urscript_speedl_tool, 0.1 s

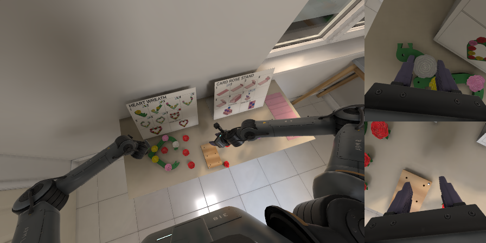R 207 785 183, -23 96 19, 64 0 77, 57. L -255 819 146, -20 94 27, 80 0 60, 44. Base. Camera 893, 0 93 36, 100 0 0

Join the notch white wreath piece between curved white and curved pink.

speedl(in_tool([0.000, 0.000, 0.000, 0.00, 0.00, 0.00]), a=5) # right
rq_move(102) # right
speedl(in_tool([-0.072, 0.046, -0.073, -0.24, 0.02, 0.67]), a=5) # left
rq_move(160) # left
set_base([0.000, 0.000, 0.00])
